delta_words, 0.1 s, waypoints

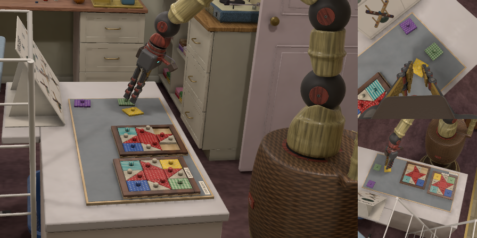R -95 714 1876, -34 93 15, 43 1 90, 26. Camera 795, 3 39 92, 100 -8 0

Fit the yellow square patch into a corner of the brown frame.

R left 1 down 3 away 6 tipaway 1 cw 1
